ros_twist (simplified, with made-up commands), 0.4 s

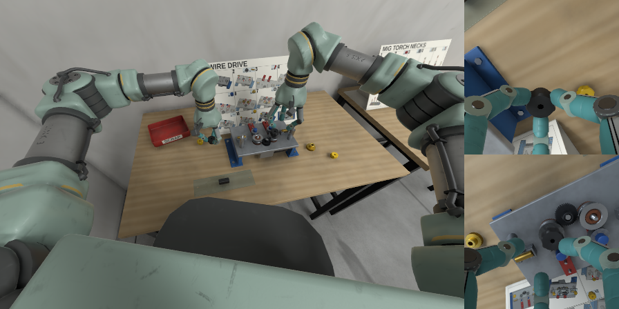R 549 -108 162, 0 0 -100, 58 82 -1, 43, tips 0 -29 147, 26 15 146, -25 14 146. L 502 150 92, 0 0 -100, -33 94 0, 24, tips 0 19 145, 18 -11 145, -18 -11 145. Base. Camera 100 11 541, 59 8 -80, 14 -99 0

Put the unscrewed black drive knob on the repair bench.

right_twist: {linear: {x: -0.001, y: 0.013, z: -0.059}, angular: {x: 0.00, y: -0.01, z: 0.01}}
right_gripper: {position: 0.043}
right_thumb: {thumb_x: 0.000, thumb_y: 0.000, thumb_z: 0.000}
right_index: {index_x: 0.000, index_y: 0.000, index_z: 0.000}
right_middle: {middle_x: 0.000, middle_y: 0.000, middle_z: 0.000}
left_twist: {linear: {x: -0.011, y: 0.021, z: -0.111}, angular: {x: 0.02, y: 0.00, z: -0.15}}
left_gripper: {position: 0.010}
left_thumb: {thumb_x: 0.000, thumb_y: 0.000, thumb_z: 0.000}
left_index: {index_x: 0.000, index_y: 0.000, index_z: 0.000}
left_middle: {middle_x: 0.000, middle_y: 0.000, middle_z: 0.000}
cmd_vel: {linear: {x: 0.000, y: 0.000}, angular: {z: 0.000}}
